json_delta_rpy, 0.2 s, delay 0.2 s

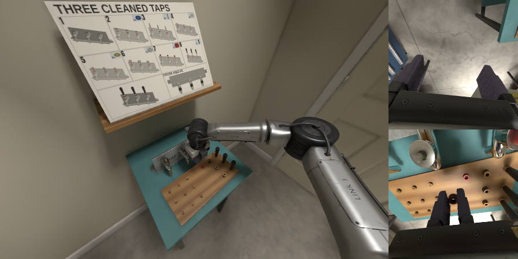R 555 -148 914, 3 1 -100, 31 -95 0, 16. L 357 353 1174, 0 0 -100, 0 -100 0, 94. Base. Head -19 44. Camera 238 -26 1419, 68 -23 -69, -32 -95 0

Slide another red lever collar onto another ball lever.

{"right": {"position": {"x": 16.4, "y": 9.4, "z": 8.0}, "rotation": {"roll": 0.1, "pitch": -0.2, "yaw": 0.0}, "grip": 0.00}}
